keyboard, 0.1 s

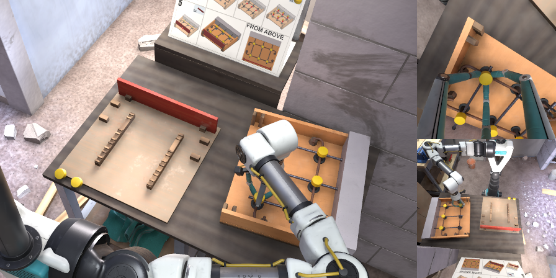R 221 1172 628, 0 100 0, 30 -1 95, 25, tips 0 -21 199, 16 9 199, -16 8 199. Base. Camera 1243, 5 82 57, 100 -6 0

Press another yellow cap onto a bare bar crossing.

> r3 x15
